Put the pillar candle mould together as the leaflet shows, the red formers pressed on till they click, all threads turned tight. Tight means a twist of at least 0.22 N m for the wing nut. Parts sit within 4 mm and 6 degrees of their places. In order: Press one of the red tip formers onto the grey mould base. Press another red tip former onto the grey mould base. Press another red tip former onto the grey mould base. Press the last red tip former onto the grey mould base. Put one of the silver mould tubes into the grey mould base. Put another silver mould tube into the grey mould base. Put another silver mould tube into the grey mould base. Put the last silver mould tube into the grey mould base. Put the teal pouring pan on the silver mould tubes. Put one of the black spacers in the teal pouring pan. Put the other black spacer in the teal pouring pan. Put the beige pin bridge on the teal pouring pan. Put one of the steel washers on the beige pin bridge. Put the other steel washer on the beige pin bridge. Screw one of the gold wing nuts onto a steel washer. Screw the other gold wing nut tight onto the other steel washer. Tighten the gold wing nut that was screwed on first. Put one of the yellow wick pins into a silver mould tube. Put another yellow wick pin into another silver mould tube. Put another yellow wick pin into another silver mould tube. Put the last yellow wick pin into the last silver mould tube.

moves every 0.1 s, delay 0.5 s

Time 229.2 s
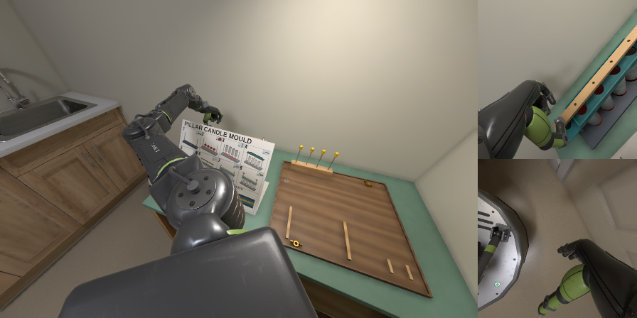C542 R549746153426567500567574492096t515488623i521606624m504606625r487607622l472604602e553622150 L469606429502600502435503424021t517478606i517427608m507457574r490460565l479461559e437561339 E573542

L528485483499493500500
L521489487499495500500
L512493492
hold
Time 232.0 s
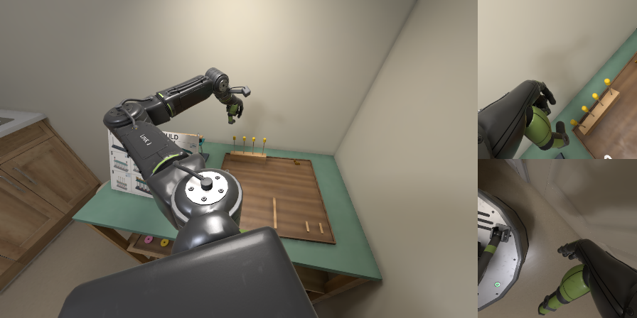C542 R549746153426567500567574492096t515488623i521606624m504606625r487607622l472604602e553622150 L497589412500600500455500411021t517478606i517427608m507457574r490460566l479461559e433550336 E573542

L483514469501488500500
L483525470501485500500
L485538475501482500500e486505481
L489548480501479500500e492510490
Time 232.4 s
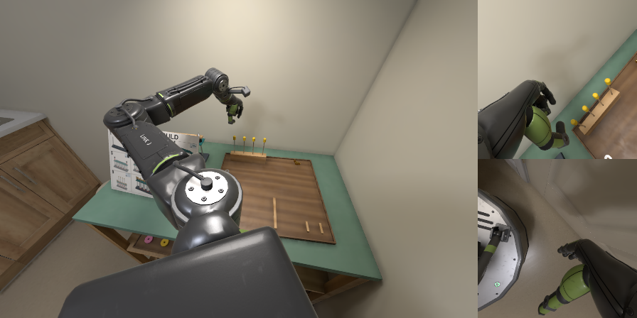C542 R549746153426567500567574492096t515488623i521606624m504606625r487607622l472604602e553622150 L497589412501600499456500410021t517478606i517427608m507457574r490460566l479461559e434550336 E573542

L493553486501478500500e498513500
L495554490501478500500e506515506
L497551492501480500500e510517512
L498547494501482500500e510516513
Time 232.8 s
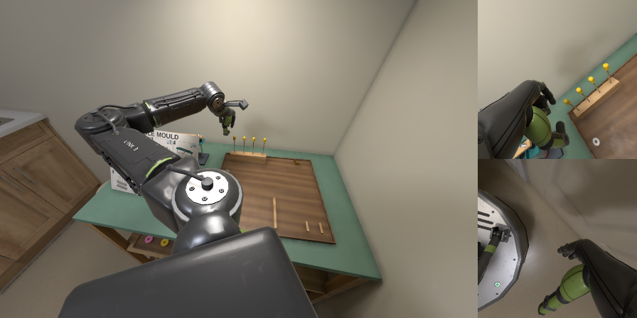C542 R549746154426567500567574492096t515488623i521606624m504606625r487607622l472604602e553622151 L490598400501600501474501403021t517478606i517427608m507457574r490460566l479461559e426549327 E573542

L498541495501485500500e511514513
L499535495501489500500e510512511
L499527496500493501500e509510509
L500521498500496500500e507506507
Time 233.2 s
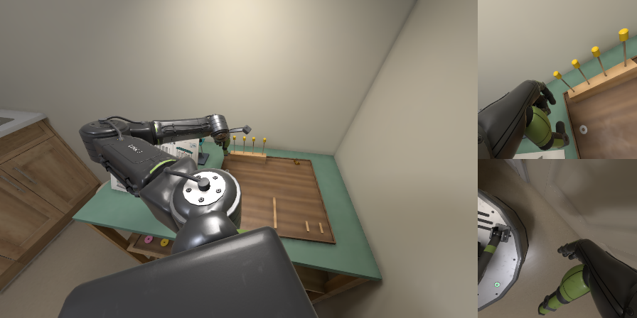C542 R549746153426567500567574492096t515488623i521606624m504606625r487607622l472604602e554622150 L486621394500600502505502400021t517478606i517427608m507457574r490460566l479461559e424555325 E573542

L500512499500498500500e504503504
hold
hold
hold
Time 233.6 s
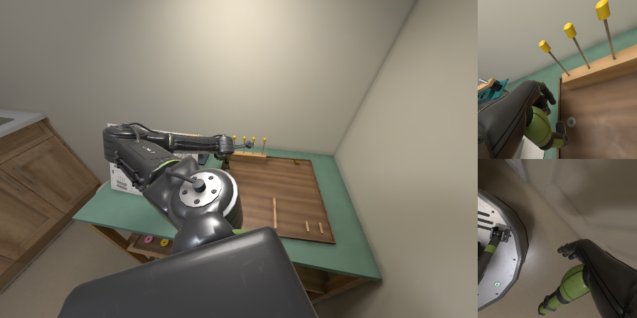C542 R549746153426567500567574492096t515488623i521606624m504606625r487607622l472604602e553622150 L485638391500600504524504403021t517478606i517427608m507457574r490460566l479461559e429561330 E573542

L501502498
L501509496
L502513496
L501514497
L501511499
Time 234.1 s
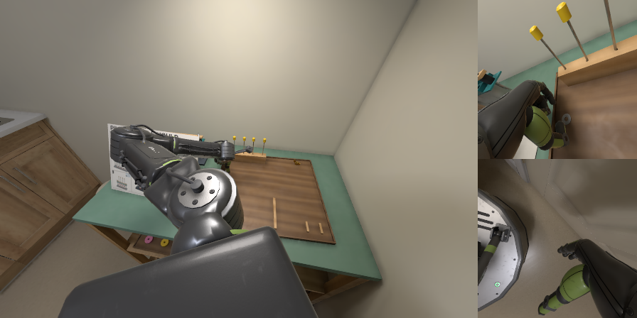C542 R549746153426567500567574492096t515488623i521606624m504606625r487607622l472604602e553622151 L485643391499600503527503404021t517478606i517427608m507457574r490460566l479461559e431563332 E573542

L501508499
L501505499
L501502499
L500501499
